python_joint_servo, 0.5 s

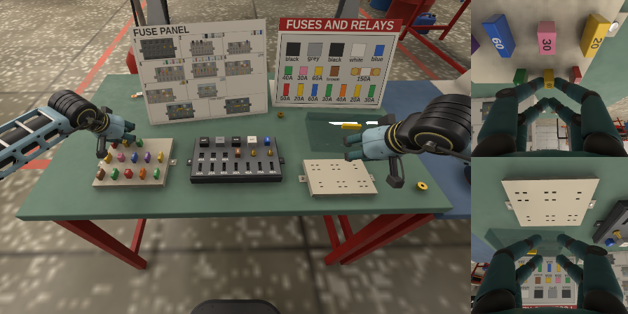R joints 86 85 -88 131 -114 68 140, 468 -305 134, 50 1 -86, -1 100 0, 21, tips 18 -19 131, 19 19 131, -19 18 131, -19 -19 131. L joints 60 61 -67 91 -120 61 122, 604 352 51, 50 1 -87, -1 100 1, 9, tips 19 12 130, 19 -13 130, -19 -6 131, -19 5 131. Torso joints 696. Base. Head 0 52. Camera 129 0 540, 62 0 -78, 0 -100 0
right.servo_j([1.501, 1.477, -1.531, 2.282, -1.991, 1.192, 2.444])
right.gripper.move(0.021)
right.move_thumb(0.018, -0.019, 0.131)
right.move_index(0.019, 0.019, 0.131)
right.move_middle(-0.019, 0.018, 0.131)
right.move_ring(-0.019, -0.019, 0.131)
left.servo_j([1.054, 1.068, -1.173, 1.585, -2.091, 1.060, 2.136])
left.gripper.move(0.009)
left.move_thumb(0.019, 0.012, 0.130)
left.move_index(0.019, -0.013, 0.130)
left.move_middle(-0.019, -0.006, 0.131)
left.move_ring(-0.019, 0.005, 0.131)
torso.move(0.696)
base.move(0.000, 0.000, 0.000)
head.move(-0.001, 0.899)

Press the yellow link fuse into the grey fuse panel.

right.gripper.move(0.022)
right.move_thumb(0.018, -0.018, 0.131)
right.move_index(0.019, 0.018, 0.131)
left.servo_j([1.089, 1.079, -1.152, 1.614, -2.068, 1.117, 2.133])
left.gripper.move(0.000)
left.move_thumb(0.019, -0.015, 0.114)
left.move_index(0.019, 0.026, 0.102)
left.move_middle(-0.019, 0.031, 0.099)
left.move_ring(-0.019, -0.034, 0.098)
